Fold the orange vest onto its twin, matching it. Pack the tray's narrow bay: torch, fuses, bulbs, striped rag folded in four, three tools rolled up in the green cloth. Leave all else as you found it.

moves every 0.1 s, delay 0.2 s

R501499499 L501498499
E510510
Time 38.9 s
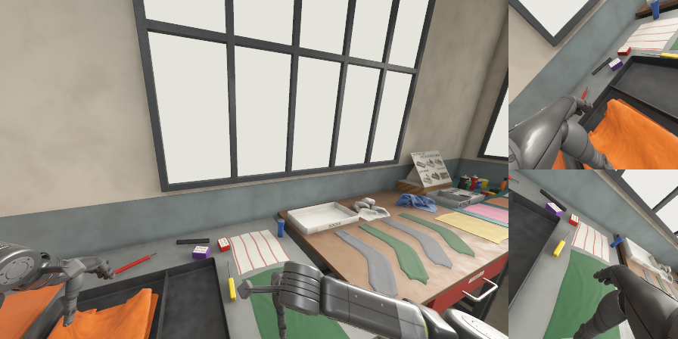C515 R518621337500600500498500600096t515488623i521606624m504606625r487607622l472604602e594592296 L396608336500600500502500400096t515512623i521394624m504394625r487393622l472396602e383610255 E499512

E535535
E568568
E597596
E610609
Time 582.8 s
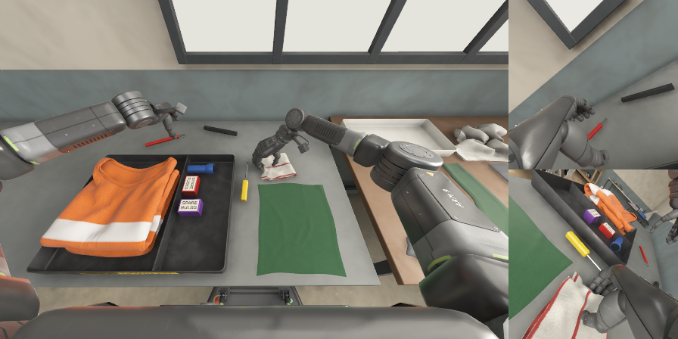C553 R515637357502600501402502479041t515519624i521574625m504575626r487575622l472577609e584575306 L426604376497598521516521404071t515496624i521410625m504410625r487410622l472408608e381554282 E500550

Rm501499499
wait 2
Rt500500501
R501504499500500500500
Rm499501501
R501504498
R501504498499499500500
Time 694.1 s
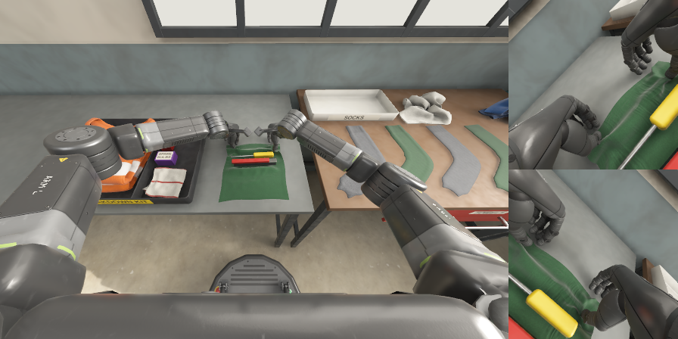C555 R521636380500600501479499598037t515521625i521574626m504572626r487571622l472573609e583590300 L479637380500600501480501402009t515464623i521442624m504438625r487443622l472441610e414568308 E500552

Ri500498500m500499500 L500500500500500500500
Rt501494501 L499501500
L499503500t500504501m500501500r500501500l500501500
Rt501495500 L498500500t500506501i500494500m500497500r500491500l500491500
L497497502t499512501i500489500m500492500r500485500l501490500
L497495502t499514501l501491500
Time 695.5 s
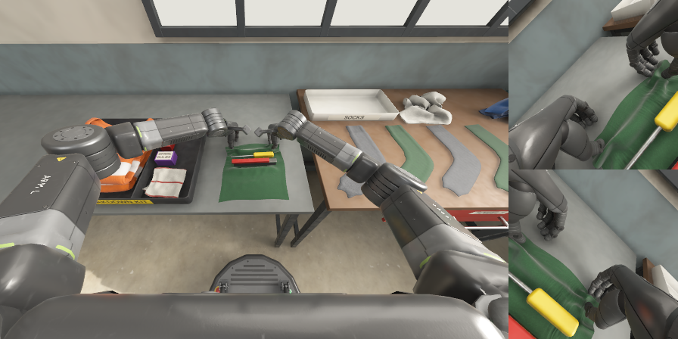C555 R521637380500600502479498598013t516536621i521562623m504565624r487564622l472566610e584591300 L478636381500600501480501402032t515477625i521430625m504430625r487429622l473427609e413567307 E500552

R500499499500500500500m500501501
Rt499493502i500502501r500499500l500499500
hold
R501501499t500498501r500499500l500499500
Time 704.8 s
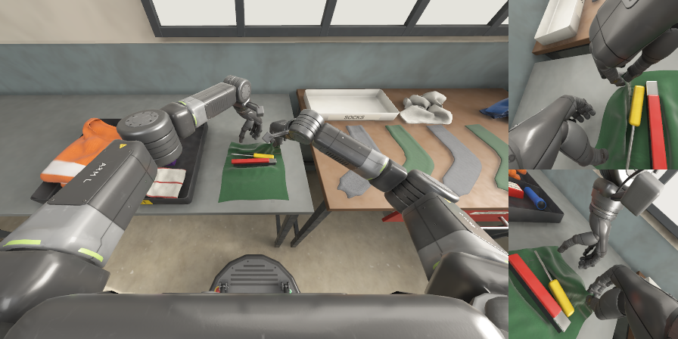C555 R521622366496599510466489593000t519546622i522557627m508553626r487547622l473549610e595590294 L495630380472593476429463440066t515494625i521413625m504413625r487412622l473413610e448564314 E500552

hold
hold
hold
hold
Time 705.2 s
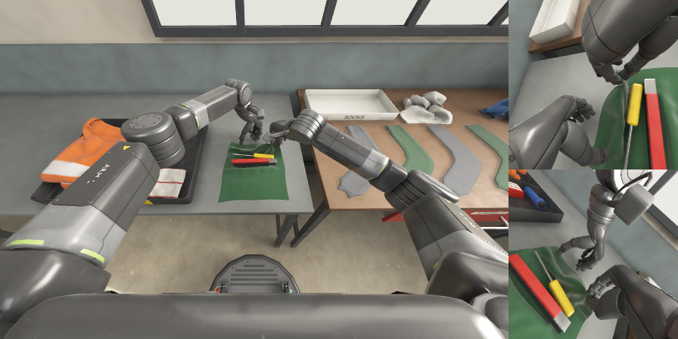C555 R521622366496599510466489593000t519546622i522557627m508553626r487547622l473549610e595590293 L495631379472593476429463440066t515494625i521413625m504413625r487412622l473413610e448565314 E500552

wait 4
L499499499
L499501499
L499502499
L499502498500500501500
L499502499
R499498499 L499502499
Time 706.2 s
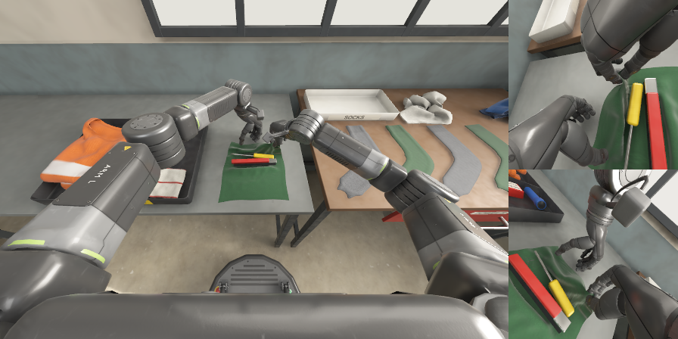C555 R521622366496599510466489593000t519546622i522557627m508553626r487547622l473549610e595590293 L495632379472593476429463440066t515494625i521413625m504413625r487412622l473413610e449565314 E500552

L499502499
L500502498
hold
hold
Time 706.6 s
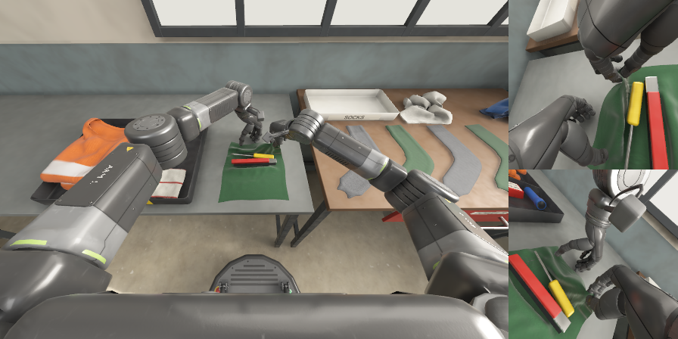C555 R521622366496599510466489593000t519546622i522557627m508553626r487547622l473549610e595590294 L494633379471593476430462440066t515494625i521413625m504413625r487412622l473413610e449566313 E500552

L499499499
hold
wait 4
L499499497
L499498496i500499501
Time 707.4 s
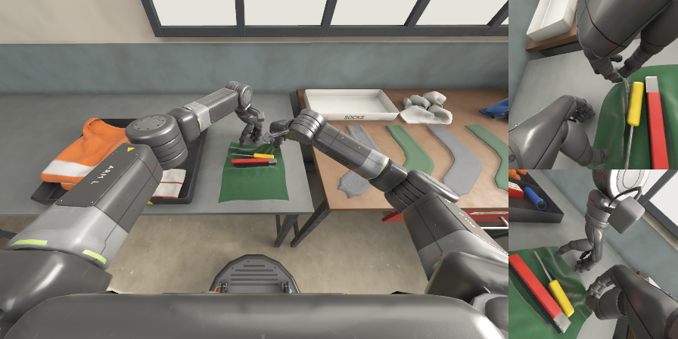C555 R521622366496599510466489593000t519546622i522557627m508553626r487547622l473549610e595590294 L494633380471593476429462440066t515494625i521413625m504413625r487412622l473413610e450566313 E500552

L499498495
L499498494i500499500
L499498493
L499498492
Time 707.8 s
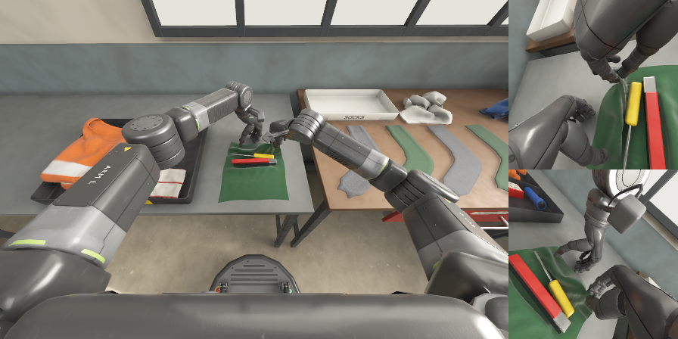C555 R521622366496599510466489593000t519546622i522557627m508553626r487547622l473549610e595590294 L495633378471593476430462440066t515494625i521412626m504413625r487412622l473413610e448566313 E500552

L500498492499499500500
L499498493i500501500
L500498493500498500500
L499498493500498500500
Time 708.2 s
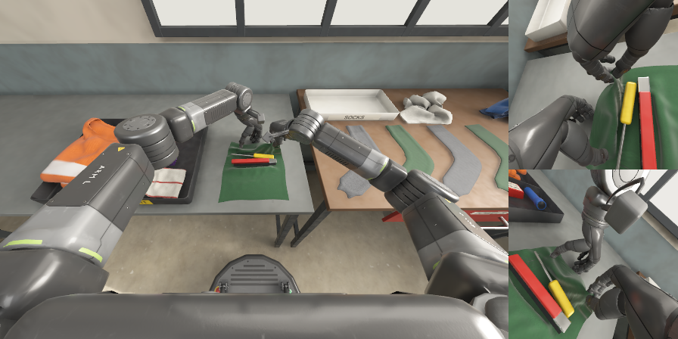C555 R521622366496599510466489593000t519546622i522557627m508553626r487547622l473549610e595589294 L495633376471592475430462440066t515494625i521412626m504413625r487412622l473413610e444566314 E500552

L499498493500498500500
L499498493500498500500
L499498493500497500500
L499498493499496500500
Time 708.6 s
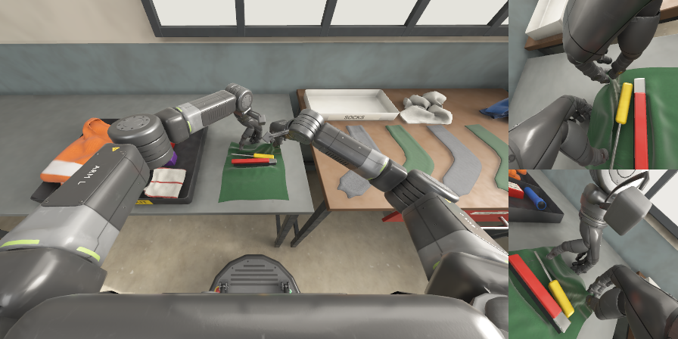C555 R521622366496599510466489593000t519546622i522557627m508553626r487547622l473549610e595590294 L494633373471592474432462438066t515494625i521413626m504413625r487412622l473413610e441566313 E500552

L499498493499496500500
L499499492499496501500
L498499493500494501500
L498499493500492501500
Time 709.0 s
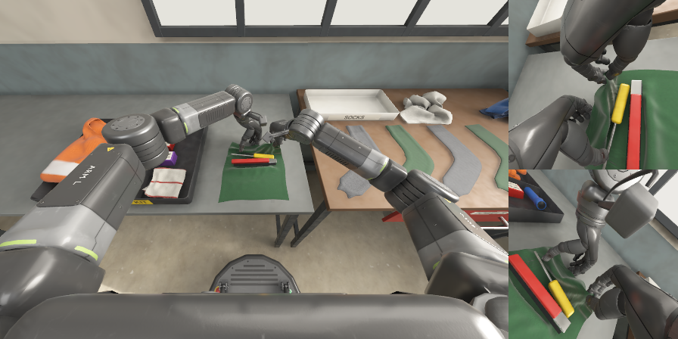C555 R521622366496599510466489593000t519546622i522557627m508553626r487547622l473549610e595590294 L494632371473592472435461435066t515494625i521413626m504413625r487412622l473413610e439566313 E500552

L497498494500491500500
L498498494499491500500
L497498496499490500500
L496499496500490500500
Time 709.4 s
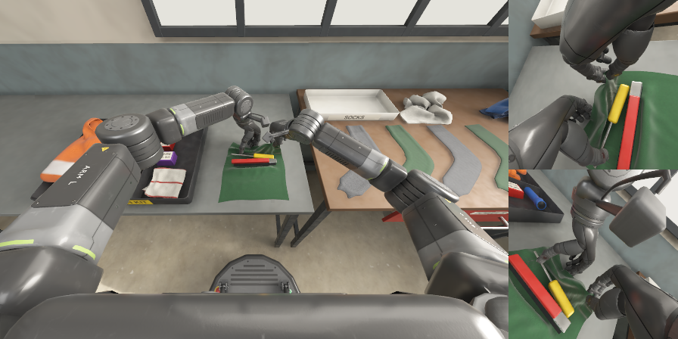C555 R521622366496599510466489593000t519546622i522557627m508553626r487547622l473549610e595590294 L494632368475592468444460428066t515494625i521413626m504413625r487412622l473413610e435566313 E500552

L495499496500491500500
L494499497500492500500
L494499497500492500500
L493499498500492500500e494496500
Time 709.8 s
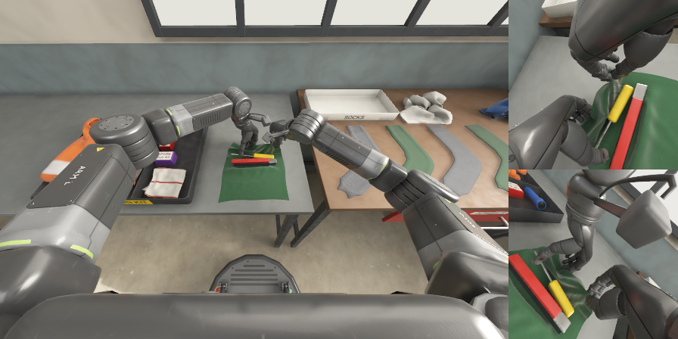C555 R521622366496599510466489593000t519546622i522557627m508553626r487547622l473549610e595590294 L493632367479591465453460422066t515494625i521413626m504413625r487412622l473413610e434566313 E500552

L493499498500493500500
L494498499500495500500
L496499499500497500500
hold
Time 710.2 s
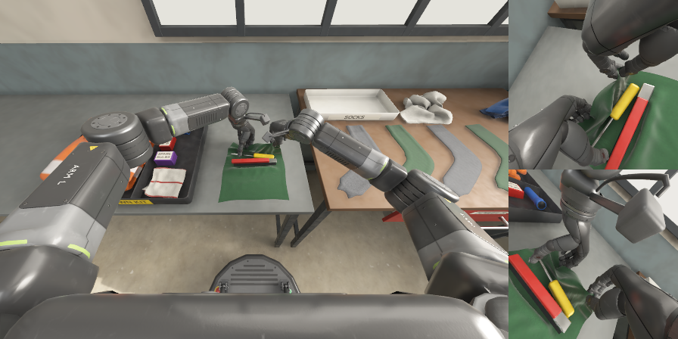C555 R521622366496599510466489593000t519546622i522557627m508553626r487547622l473549610e595589294 L490632367483591463461460417066t515494625i521413626m504413625r487412622l473413610e431564313 E500552

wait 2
L499499499500501500500
L499499499500503500500
L499499499500505500500
L498499500500507500500
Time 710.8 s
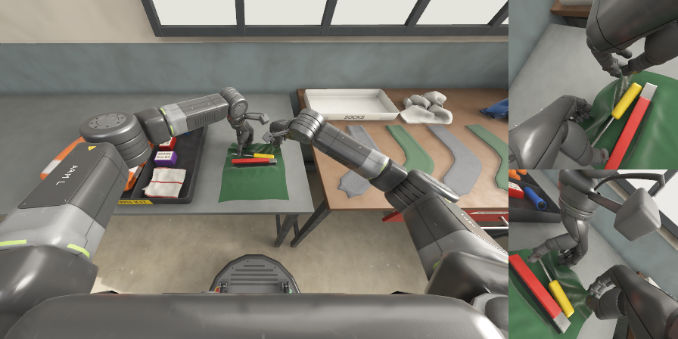C555 R521622366496599510466489593000t519546622i522557627m508553626r487547622l473549610e595589294 L489632367483591463462459417066t515494625i521413626m504413625r487412622l473413610e430564313 E500552

L498499500500510500500
L498499501500513500500
L498499501500514500500
L497499501500514500500
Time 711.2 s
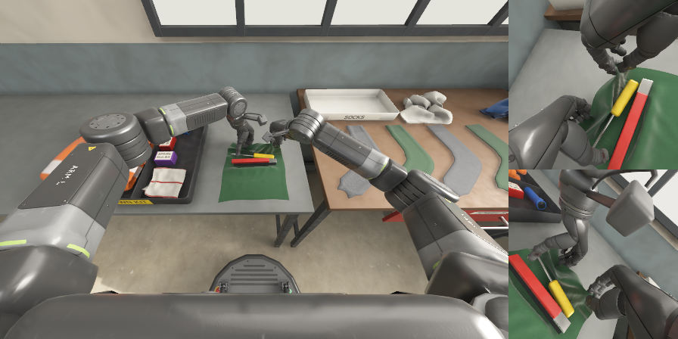C555 R521622366496599510466489593000t519546622i522557627m508553626r487547622l473549610e595589294 L489632367480591465454459421066t515494625i521413626m504413625r487412622l473413610e430565312 E500552

L497499501500514500500
L497499501500514500500
L498499501500515500500
L498499501500515500500
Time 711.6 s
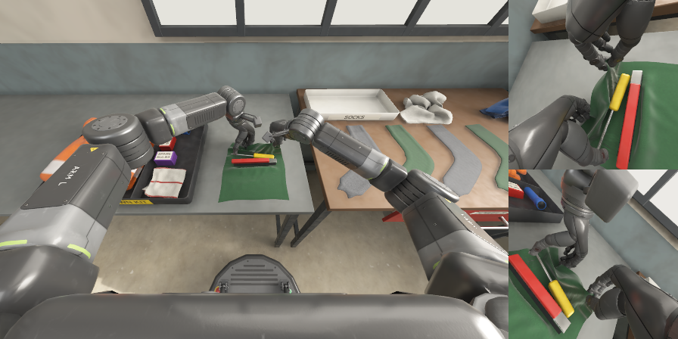C555 R521622366496599510466489593000t519546622i522557627m508553626r487547622l473549610e595589294 L488632368473591469440459431066t515494625i521413626m504413625r487412622l473413610e431565312 E500552

L498499501500514500500
L498499502500514500500
L498499502500514500500
L497499502500514500500
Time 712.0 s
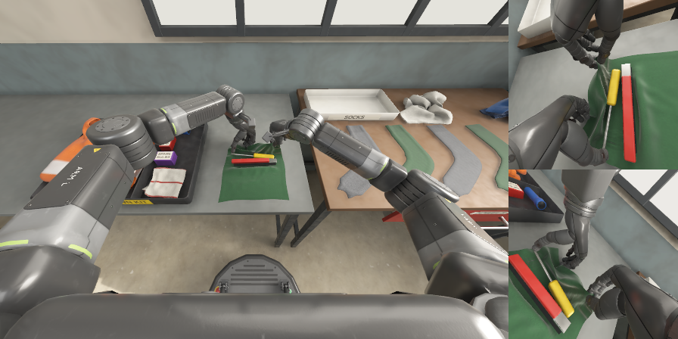C555 R521622366496599510466489593000t519546622i522557627m508553626r487547622l473549610e595589294 L487632369467591475427459445066t515494625i521413626m504413625r487412622l473413610e432566313 E500552

L497499501500513499500
L498499501500511500500
L499499500500509500500
L499499500500507500500
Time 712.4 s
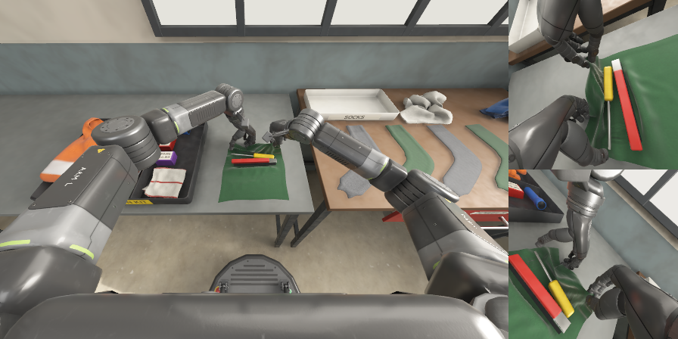C555 R521622366496599510466489593000t519546622i522557627m508553626r487547622l473549610e595589294 L486632371464591482418459460066t515494625i521413626m504413625r487412622l473413610e434567313 E500552

hold
hold
hold
L500497499501502500500
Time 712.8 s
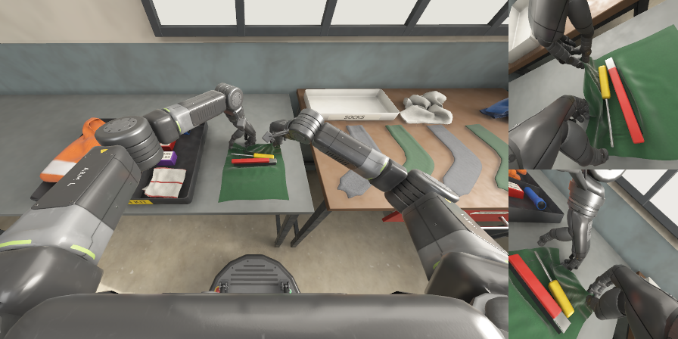C555 R521622366496599510466489593000t519546622i522557627m508553626r487547622l473549610e595589294 L485632371462591485414459468066t515494625i521413626m504413625r487412622l473413610e435567313 E500552

L500496499501503500500e501495501
L501494500501505500500
L501493499500506500500
L501492498500507500500
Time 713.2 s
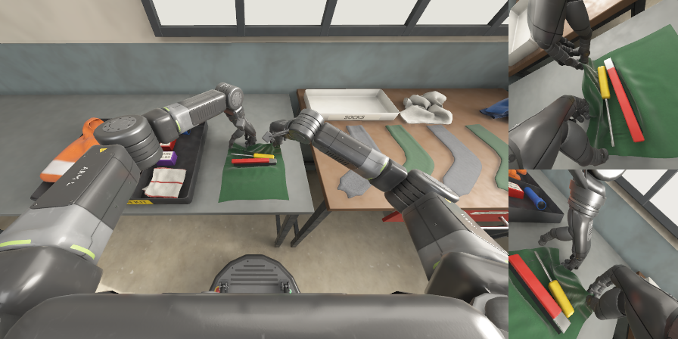C555 R521622366496599510466489593000t519546622i522557627m508553626r487547622l473549610e595589294 L486631371461591487413459471066t515494625i521413626m504413625r487412622l473413610e435566313 E500552

L500490499500507500500
L499489499500507501500
L498490498500506502500
L497491498500504503500
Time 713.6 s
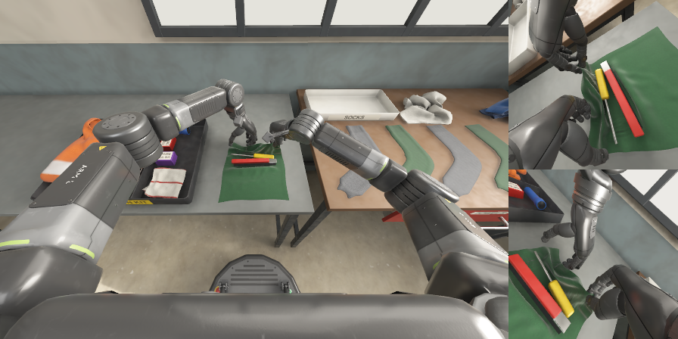C555 R521622366496599510466489593000t519546622i522557627m508553626r487547622l473549610e595590294 L486629371460591491411459479066t515494625i521413626m504413625r487412622l473413610e436565313 E500552

L495492497500503502500
L493493498
L491495498
L491496498
